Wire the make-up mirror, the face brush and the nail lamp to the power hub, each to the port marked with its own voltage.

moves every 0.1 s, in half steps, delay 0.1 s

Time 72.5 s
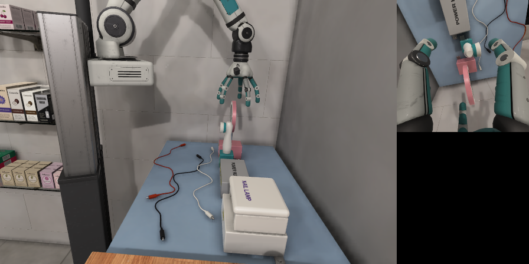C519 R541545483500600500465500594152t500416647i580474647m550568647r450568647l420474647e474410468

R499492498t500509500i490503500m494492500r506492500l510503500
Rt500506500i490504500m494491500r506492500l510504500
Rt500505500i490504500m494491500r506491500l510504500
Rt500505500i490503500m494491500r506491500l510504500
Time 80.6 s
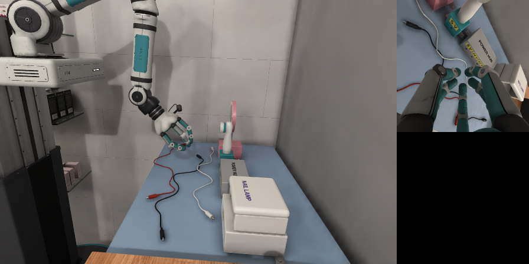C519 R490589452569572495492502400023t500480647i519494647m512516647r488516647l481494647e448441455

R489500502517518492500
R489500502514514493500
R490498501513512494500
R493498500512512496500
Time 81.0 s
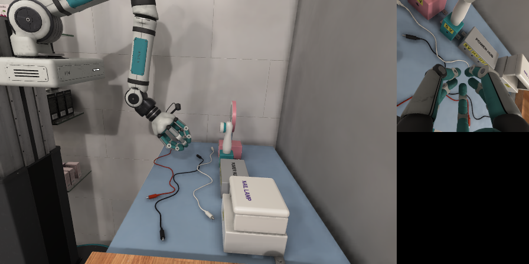C519 R488589453572569496480514403023t500480647i519494647m512516647r488516647l481494647e449444457

R496498500510510495500
R496498500508508495500
R496498500505504496500
R496498500504502498500
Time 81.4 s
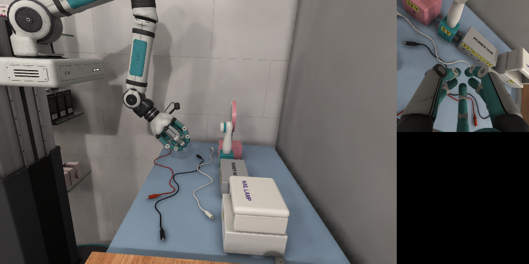C519 R488589454574567495474522406023t500480647i519494647m512516647r488516647l481494647e450445459

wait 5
R499498497
hold
hold
hold
R502498501499492502500
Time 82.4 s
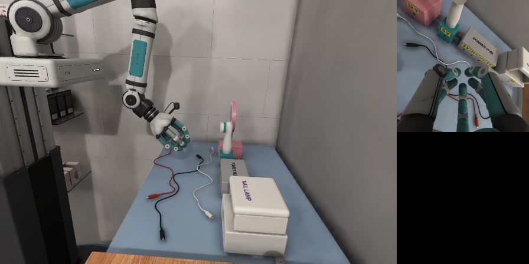C519 R488589454574567496474523406023t500480647i519494647m512516647r488516647l481494647e450445459

R506498506499482502500
R511500509499472502500
R513504513499464502500
R515506514498460503500
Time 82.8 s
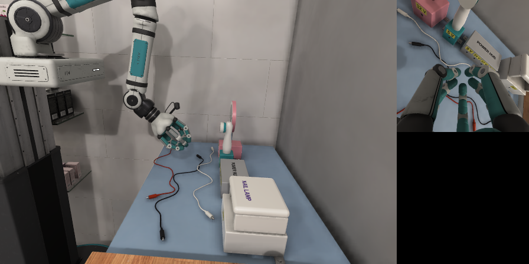C519 R489589455574568504485522404023t500480647i519494647m512516647r488516647l481494647e451445454

R514508516498460503500
R514508516498462503500
R514510516498462503500
R516508515499460502500
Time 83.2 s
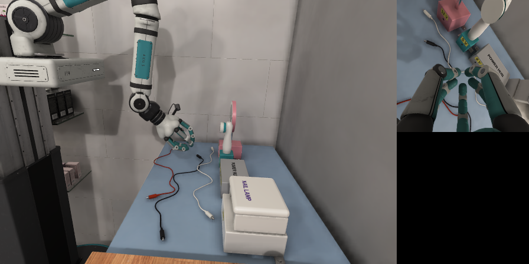C519 R492591460568570523512520403023t500480647i519494647m512516647r488516647l481494647e452446446

R515510514497460501500
R515510514497462501500
R515510517496462502500
R515510517496460502500
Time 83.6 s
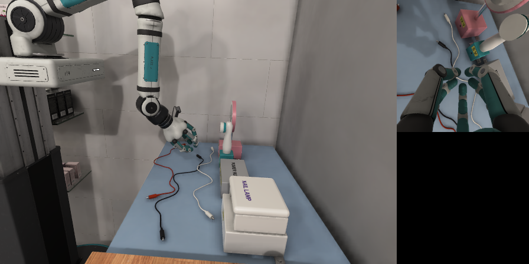C519 R496594464558571539539518410023t500480647i519494647m512516647r488516647l481494647e454447439

R514510516497460501500
R514510516497462501500
R514510519497462501500
R514512519497460501500
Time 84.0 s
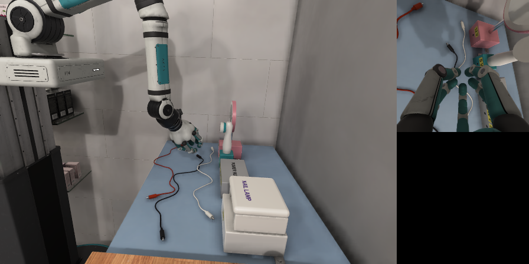C519 R499596468545573552563516424023t500480647i519494647m512516647r488516647l481494647e455450436

R514512519497460501500
R515512517496462500500
R514512519497462498500
R511514519498460499500
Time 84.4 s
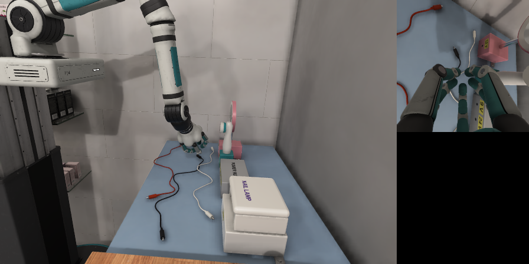C519 R502599473528574561582514445023t500480647i519494647m512516647r488516647l481494647e457454435

R511514519498460499500
R513516520497462498500
R513516520497462498500
R514518523497462498500
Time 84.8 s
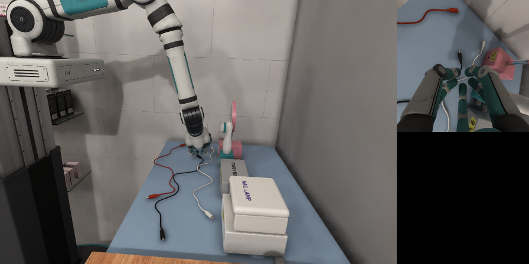C519 R505603477511575565595512470023t500480647i519494647m512516647r488516647l481494647e459461437

R513518520497464498500
R510520518497468498500
R505518515498476499500
R501516513501484498500
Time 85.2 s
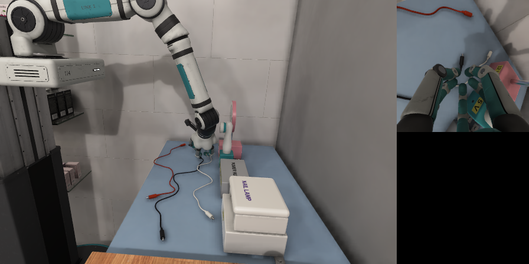C519 R508607482495577563599510496023t500480647i519494647m512516647r488516647l481494647e461470440

R500512507501492498500
R498506503
hold
hold
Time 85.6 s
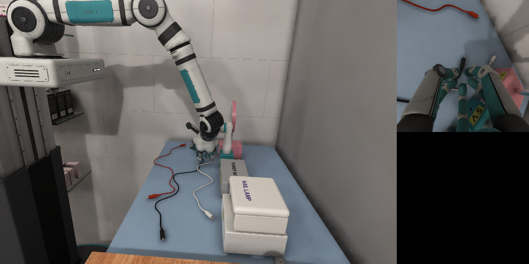C519 R508610484490577563599510504023t500480647i519494647m512516647r488516647l481494647e462474442

hold
R498498499500498500500
hold
hold
R494500513t500498500i502499500m501502500r499502500l498499500
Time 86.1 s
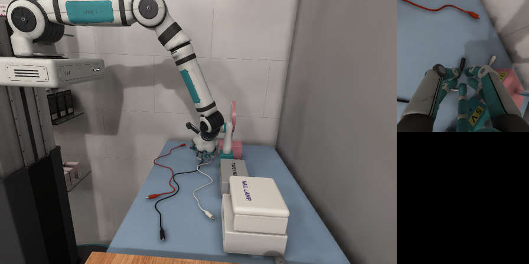C519 R508610484490577563599510504023t500480647i519494647m512516647r488516647l481494647e462475442

R490502530499500502500t500497500i503499500m502503500r498503500l497499500
R487506539498500503500t500498500
R489510536498500506500
R492518528498500506500
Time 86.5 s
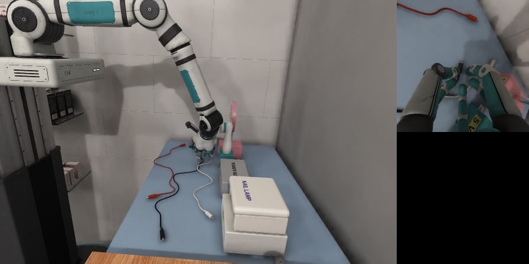C519 R507611489489578562599511504028t500477647i521493647m513518646r487518646l479493646e461475446

R495522516
R496518507
R497512501500500500500t500502500i498501500m499499500r501499500l502500500
R499506497t500505500i495502500m497496500r503496500l505501500
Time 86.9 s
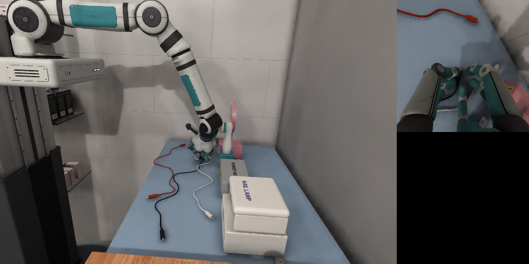C519 R505616494486578561599514504030t500477647i522493647m513519647r486519647l478493647e462480449

R498504496t500505500m495493500r505493500l508503500
R497502498t500505500i495502500m497496500r503496500l505502500
R497502498t500505500i495502500m497495500r503496500l505502500
R497502498t500503500m499498500
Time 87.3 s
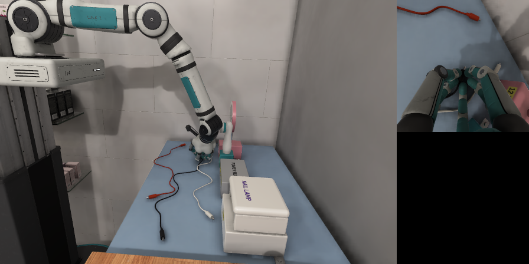C519 R505617494486578561599514504018t500483647i517495647m510514647r490514647l484495647e462481449

R497502498t500502498i496501497m497496497r503495497l505502497
R497504498t500505497i492502495m494492495r505491495l509504495
R497504498
hold
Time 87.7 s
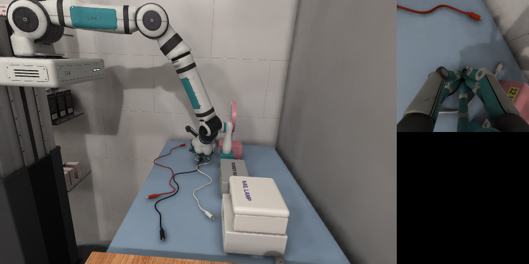C519 R505618494486578561599514504010t500487645i512496645m507510645r493512646l489495645e462482449

Rm497496498r503493497
Rt500503499l505504497
hold
hold
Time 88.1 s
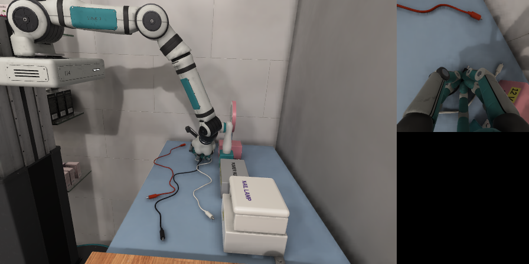C519 R505619494486578561599514504007t500488645i510496644m506508645r494511646l490495645e462482448

R498494499i496502498
R498488499
R498478499
R497472498
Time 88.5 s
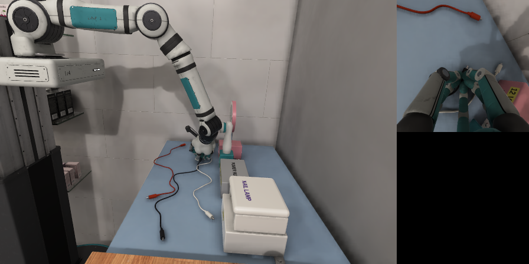C519 R505618494486578561599514504007t500488645i510496644m506508645r494511646l489495645e462481448

R498470496500508500500
R502472494502518501500
R501480491501528503500
R500486488499534502500
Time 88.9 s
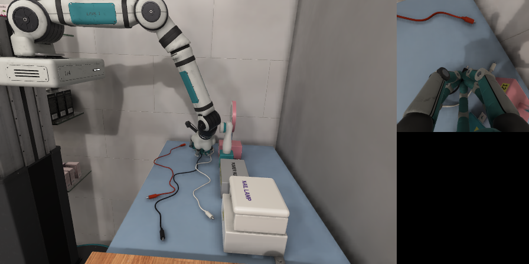C519 R505612493490578562599514498007t500488645i510496644m506508645r494511646l489495645e461475448

R499488490500538500500
R499490490500538500500
R500494488500538500500
R500496488500538500500
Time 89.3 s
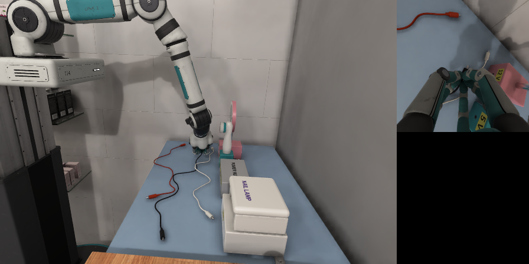C519 R506610491506578562595515472007t500488645i510496644m506508645r494511646l489495645e460468447

R499496490500538500500
R499496490502538501500
R499496490502538501500
R500496488500538500500
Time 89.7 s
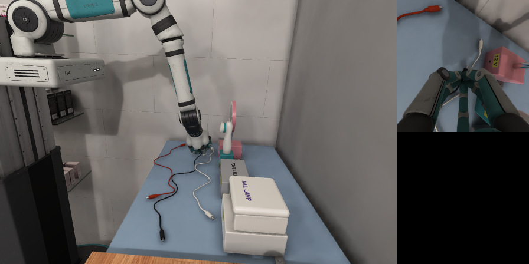C519 R507610489523578559583516447007t500488645i510496644m506508645r494511646l489495645e459465448

R500496488499538502500
R501498491500538500500
R501498491500538500500
R502498489500538500500
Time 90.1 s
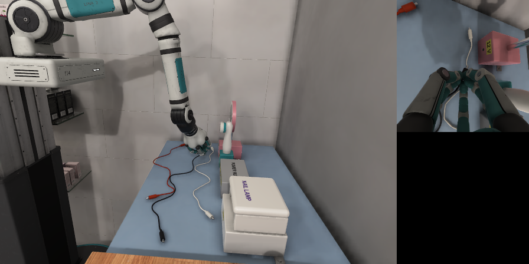C519 R508609487537578550565517426007t500488645i510496644m506508645r494511646l489495645e458462451

R502498489500538500500
R502498489502538501500
R502498489502540501500
R502500489500540500500
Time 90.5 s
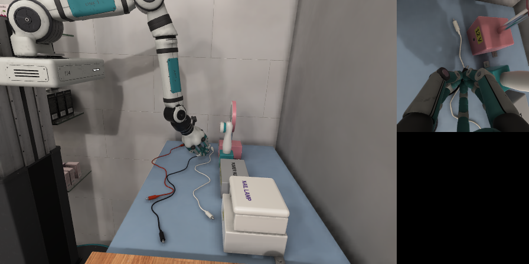C519 R509610485549578538542518411007t500488645i510496644m506508645r494511646l489495645e457461456

R502500489500538500500
R502500489500538500500
R504500491500538500500
R505500489500538500500
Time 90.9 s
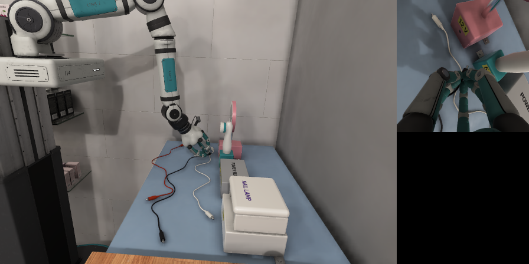C519 R510610483558578523515518403007t500488645i510496644m506508645r494511646l489495645e455461462

R505500489501538498500
R505502489501538498500
R507502490500538500500
R508502491500534500500
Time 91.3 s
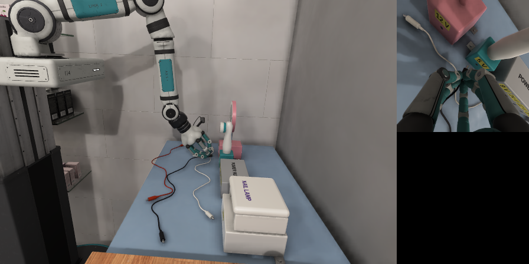C519 R512611480562578507488519403007t500488645i510496644m506508645r494511646l489495645e454462468

R508502491500528500500
R507502493500522500500
R510500495500516500500
R508502495500510500500
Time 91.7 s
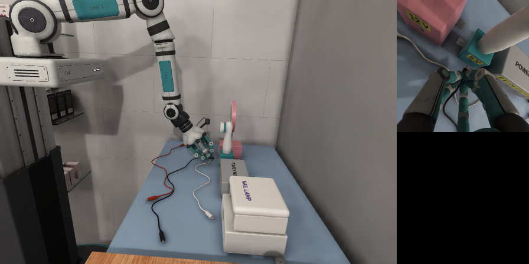C519 R514612478562578494467519407007t500488645i510496644m506508645r494511646l489495645e452463472

R505500496
hold
hold
R498498499
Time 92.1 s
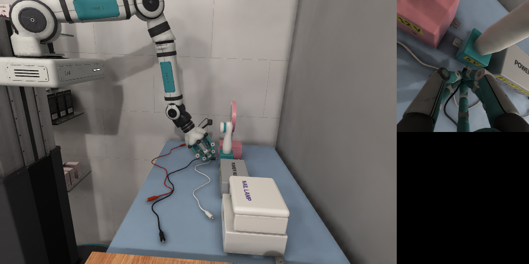C519 R516612478561578491463519409007t500488645i510496644m506508645r494511646l489495645e452464472

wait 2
R500498500
R503498502
R504498500
R504498500
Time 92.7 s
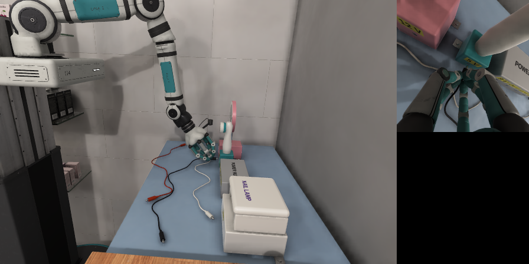C519 R516612479561578491463519409007t500488645i510496644m506508645r494511646l489495645e452465472

R506498499
R508496498
R509496497
R509494497
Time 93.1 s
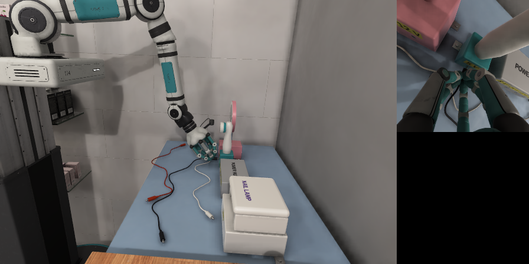C519 R518612479561579491463519409007t500488645i510496644m506508645r494511646l489495645e453465472

hold
R506496499
hold
hold
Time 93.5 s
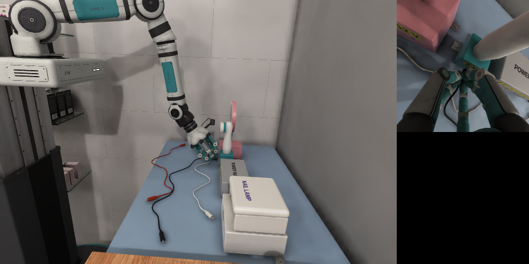C519 R518612479561579491463518409007t500488645i510496644m506508645r494511646l489495645e453465472

R509496497500500496500
R513496494500500493500
R516494494500500488500
R519492496498500484500
